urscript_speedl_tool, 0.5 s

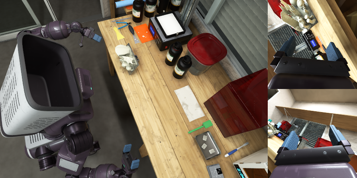R 34 979 57, 16 -79 60, 38 -51 -77, 94. L -204 1012 840, 88 38 -29, -14 79 60, 94. Camera 1898, 4 91 41, 100 -5 0

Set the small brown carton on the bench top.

speedl(in_tool([-0.001, 0.000, -0.005, -0.02, -0.06, 0.01]), a=5) # right
rq_move(0) # right
speedl(in_tool([0.011, 0.008, 0.003, 0.00, 0.01, -0.03]), a=5) # left
rq_move(0) # left
